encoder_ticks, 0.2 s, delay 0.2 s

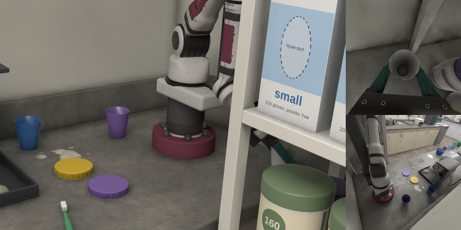R joints -71 37 143 76 50 -13, -78 277 53, -64 22 -73, 33 94 0, 58. Camera 859 964 552, -61 -72 -34, -78 63 6
1244,2471,3671,2917,2615,1903,58

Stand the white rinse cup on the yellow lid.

1244,2379,3684,2829,2624,2018,57
